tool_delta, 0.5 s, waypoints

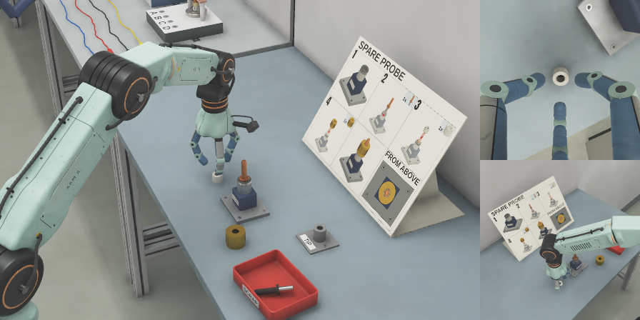R -70 1014 1480, 0 100 0, -75 0 -66, 44, tips 0 -30 146, 26 15 146, -26 15 147. Camera 1066, -1 56 83, 100 2 0

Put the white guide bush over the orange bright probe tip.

R501500533500500500483t500509500i493495500m509495500
